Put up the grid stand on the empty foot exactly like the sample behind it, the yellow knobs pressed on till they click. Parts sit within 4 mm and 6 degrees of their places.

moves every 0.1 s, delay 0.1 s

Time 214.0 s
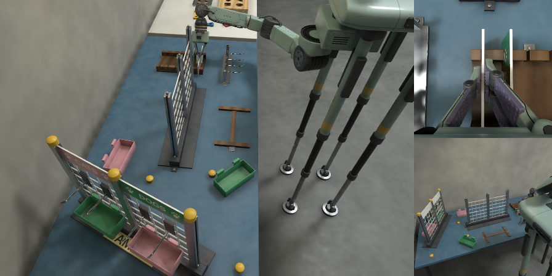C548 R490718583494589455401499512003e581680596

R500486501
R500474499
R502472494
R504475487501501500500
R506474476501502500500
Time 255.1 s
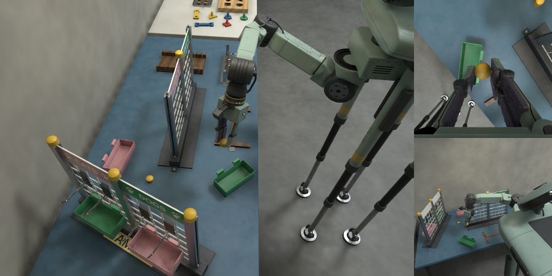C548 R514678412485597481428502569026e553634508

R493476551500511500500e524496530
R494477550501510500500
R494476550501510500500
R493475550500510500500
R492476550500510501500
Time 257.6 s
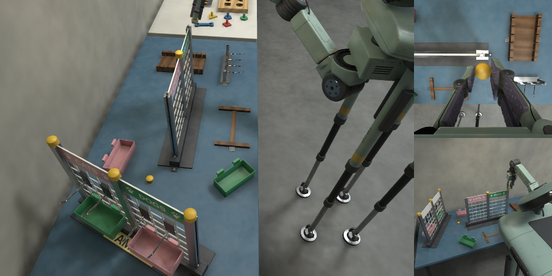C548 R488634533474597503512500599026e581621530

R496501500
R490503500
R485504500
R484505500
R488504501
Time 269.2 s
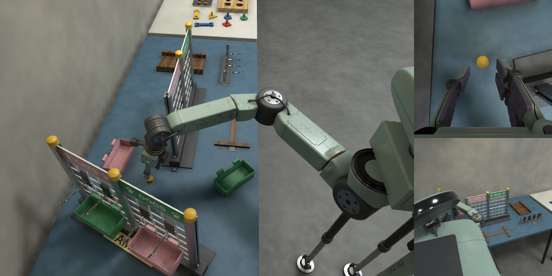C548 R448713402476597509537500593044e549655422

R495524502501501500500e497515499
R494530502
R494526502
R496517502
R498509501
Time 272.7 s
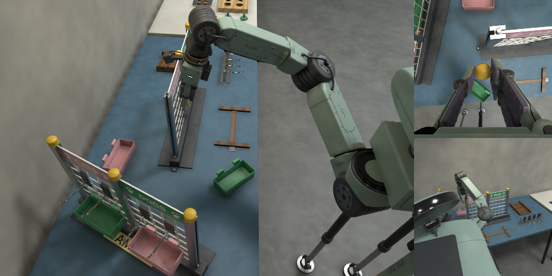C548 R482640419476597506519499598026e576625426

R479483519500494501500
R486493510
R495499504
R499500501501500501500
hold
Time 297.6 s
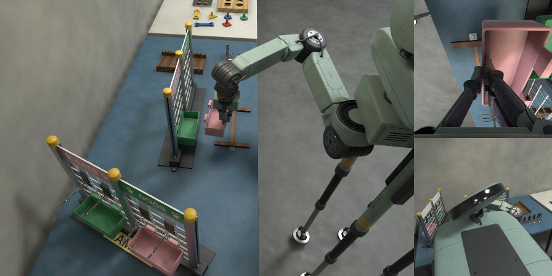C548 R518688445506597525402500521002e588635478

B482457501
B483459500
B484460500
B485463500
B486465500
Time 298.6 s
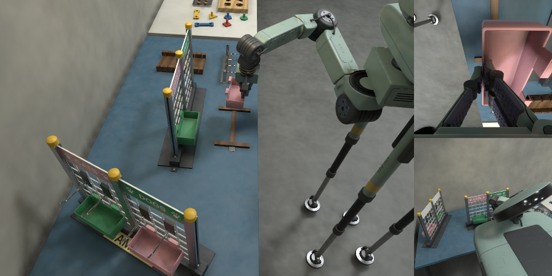C548 R539688481505597525402500521002e609635516

B493483500
B494486500
B496490500
B498494500
hold
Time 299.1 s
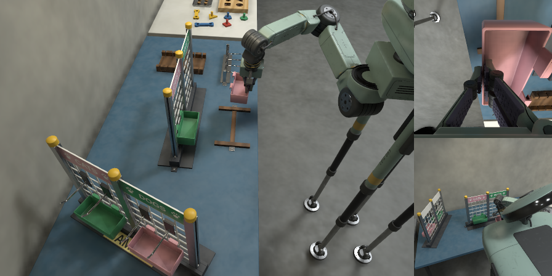C548 R543688489505597525402500521002e614635524

hold
hold
R487505505500499500500
R473511510500498499500
R461516514500497499500
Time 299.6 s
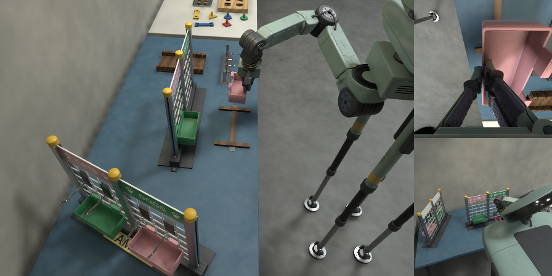C548 R539689490506597525402501520002e613635524

R456518516500497500500
R452519517500496500500
R452518516501496500500
R450516515501497500500
R451513514500497500500
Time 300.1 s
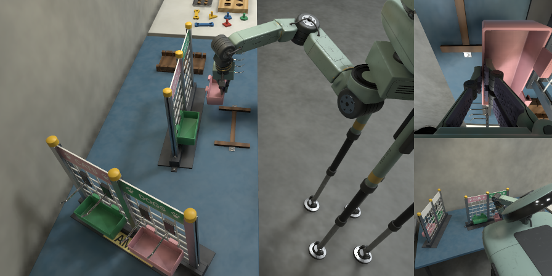C548 R513699500507597525401504514002e592643519

R458509511
R468505506
R482501503501499501500
hold
hold
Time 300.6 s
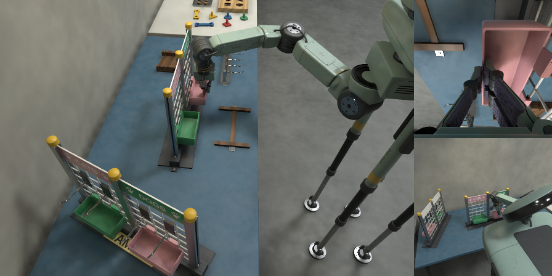C548 R499702503507596525401504512002e581646513

hold
R494500500
R489500501
R489502501
R492504501
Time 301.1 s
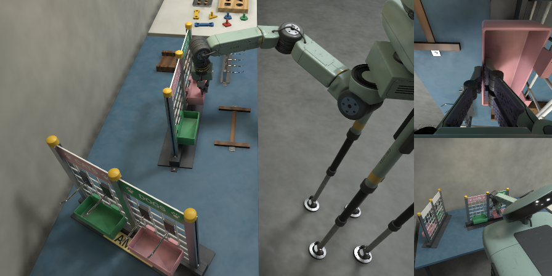C548 R496702503507596525401504512002e580646511

R496506501500500501500
R498507500500500502500
R500509500500500503500
R501509499500500503500
hold
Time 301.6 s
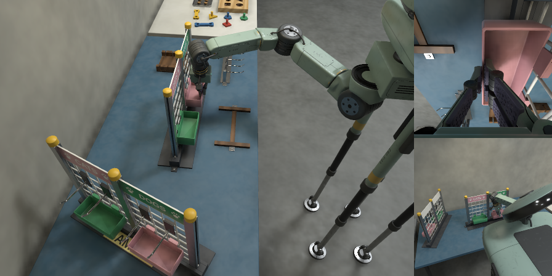C548 R495706504504597526401501512002e580648512

R501501500
R500500500
hold
R500500500500500500514
hold
hold
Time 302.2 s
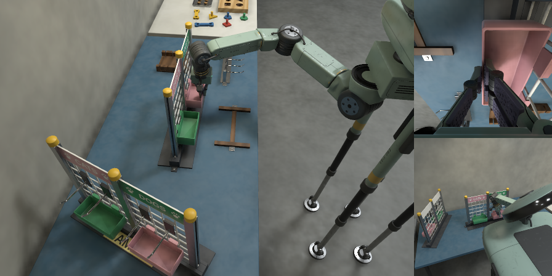C548 R495707504503597526401500512004e580648512

hold
hold
hold
R500498499
R499488497
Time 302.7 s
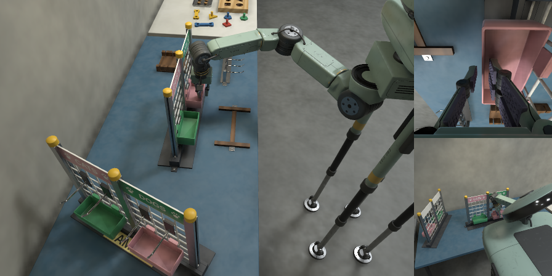C548 R495707504503597526401500512020e580648512

R499477495
R502476497500502502500
R507481501499505504500
R515487512499512509500
R523491523498519513500
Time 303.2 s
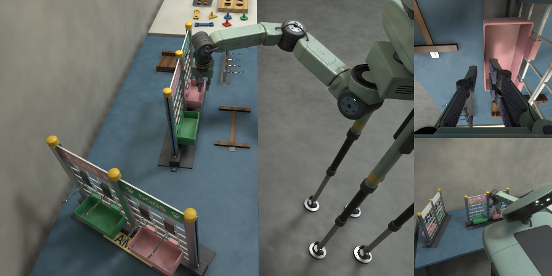C548 R496697503500597525402496517020e582644512

R531492532496524517500e554503531
R534493536494526519500
R536494538492528520500
R535494537491527519500
R536497539490527519500
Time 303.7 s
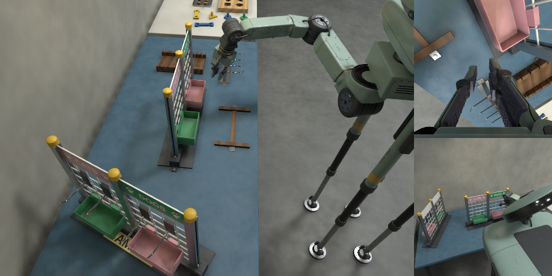C548 R516692523475595521431468565020e619647529

R533501539489525517500
R530509540488523515500
R527517539487522514500
R526524538485522513500
R525526538484522513500
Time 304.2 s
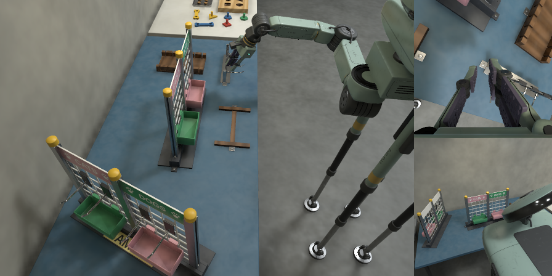C548 R531697541458589515471470591020e643658531

R523527537483521512500e533543493
R522527536483520512500
R516524528486516509500
R511520520490511506500
R505512511494506503500
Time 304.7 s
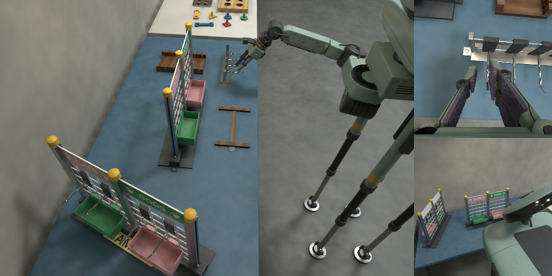C548 R542711559444582508508497600020e660679527

hold
R500500500
hold
R499501500
R494508500
R489516501
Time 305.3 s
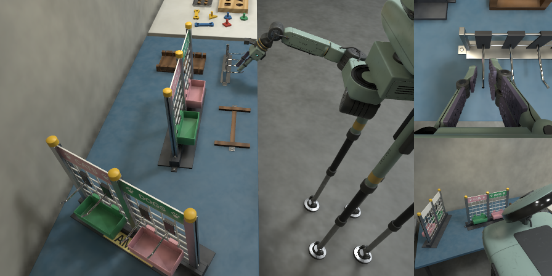C548 R542713561442582507512500599020e661682526

R487520502
R488518502
R492512501
R496506501
hold
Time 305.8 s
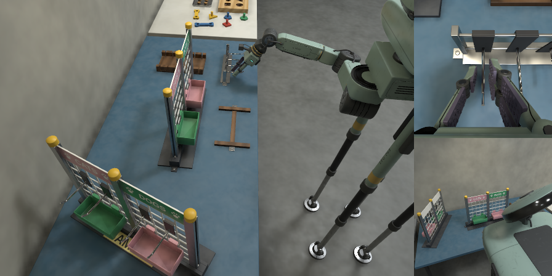C548 R537721562443582506512500599020e656686527

hold
R500500499500500501480
hold
R500500500
hold
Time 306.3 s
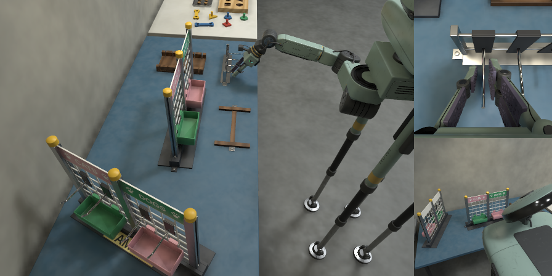C548 R536722562442581507512500599017e656686527

hold
hold
hold
hold
R500498500
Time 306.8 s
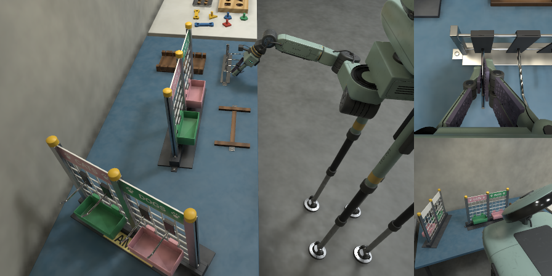C548 R536722562442581507512500599003e656686527

R500488500
R501478497
R503475488500501499500
R505476477500501498500
R505476466500501498500
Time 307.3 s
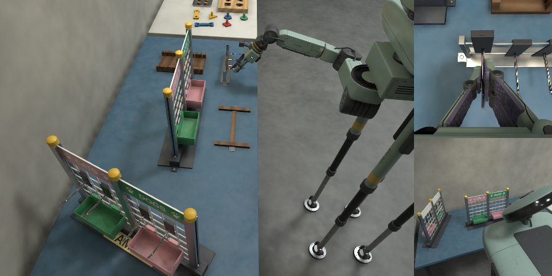C548 R537714560442581507512500599003e657682528

R505473457500501498500
R504473453500501498500
R501475451499500498500
R496478452499500498500
R492478450
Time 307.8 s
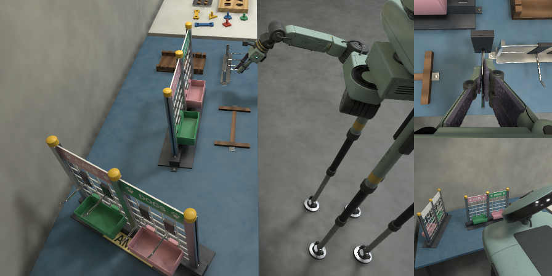C548 R539701538445583509514499599003e660673528

R487480449
R484483452499499499500
R479485452e465484506
R476486453
R474488454
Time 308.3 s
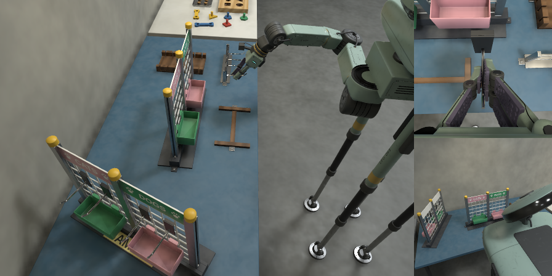C548 R531690511447584508514500599003e648662531

R473489455
R472489455499499501500
R471489454
R472489455
R472489455
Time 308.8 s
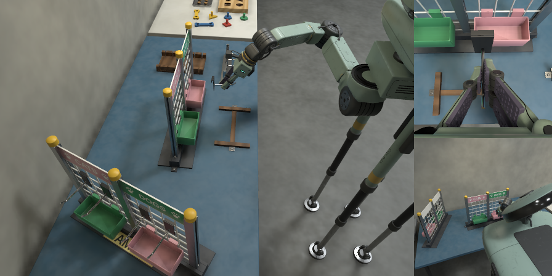C548 R516684487447584507513500599003e623652531

R473489456500499501500
R473489456
R473489455
R472489455
R472489456500499500500
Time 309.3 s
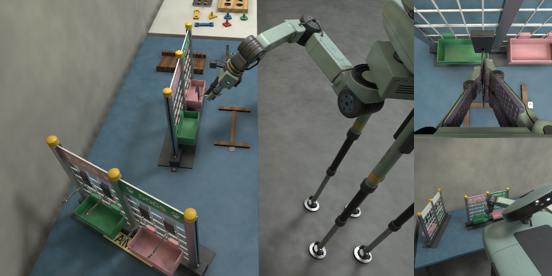C548 R499678460446584506512500599003e592641518

R473489458
R476491466
R481493475500500501500
R489496488
R496499496
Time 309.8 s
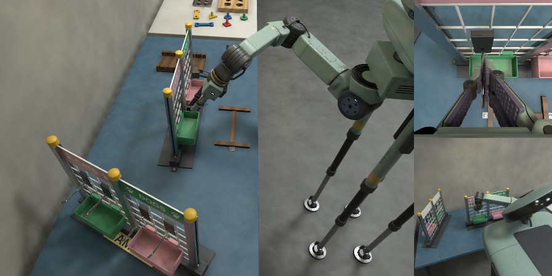C548 R487673442447584506512500599003e578637507

R500500500
hold
hold
hold
R495500501
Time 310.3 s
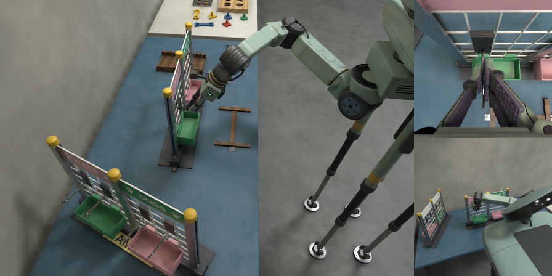C548 R486673441446584506512500599003e577637506

R489501502
R488502502
R491504501
R496505501
R499507500501500501500
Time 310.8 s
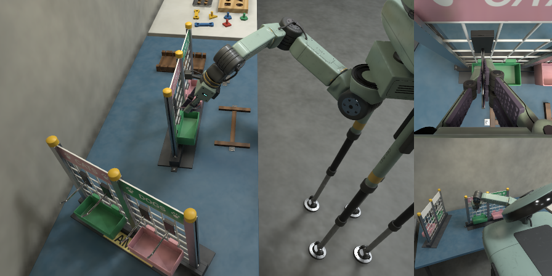C548 R482675442446584506512500599003e575638505

R500509500501500503500
R501509500500500503500
R501505500500500502500
hold
hold
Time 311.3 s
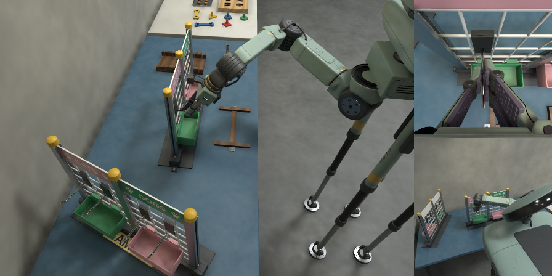C548 R482678442443582507512500599003e576639506

R499501501500500500514
hold
R500501500
hold
hold
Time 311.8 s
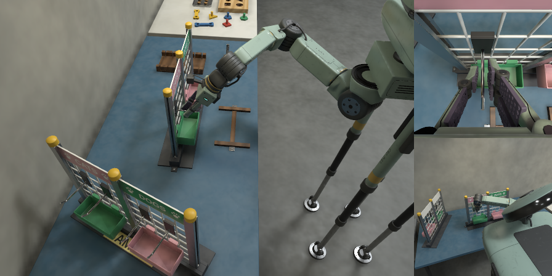C548 R482678442443582507512500599020e576639506

hold
R501498500
R508488499
R517477500
R521473504
R522477511
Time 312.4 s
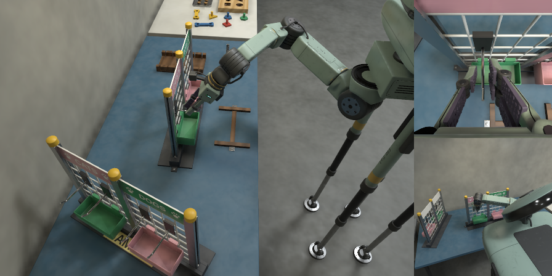C548 R485673442443582507512500599020e578637507

R525482524
R529485537
R530492545501500500500e540510528
R527500548
R524508551
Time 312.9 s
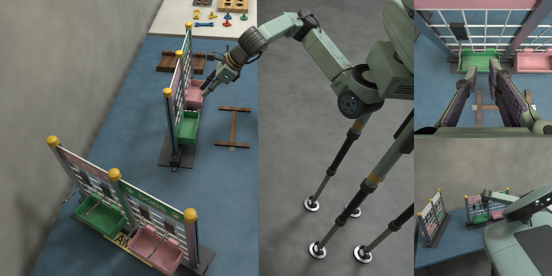C548 R501664459442581508512499599020e599638520

R522513552
R520517550
R518520549
R517521549
R517521549
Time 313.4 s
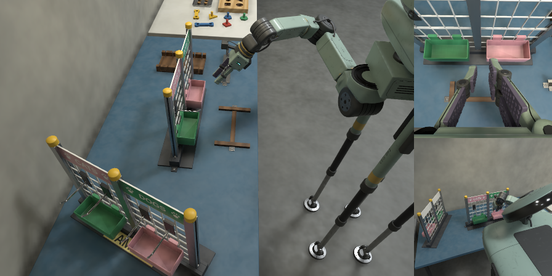C548 R512671483442581507512499599020e618648529

R517522549
R517522548
R517521548
R517521549
R517521549
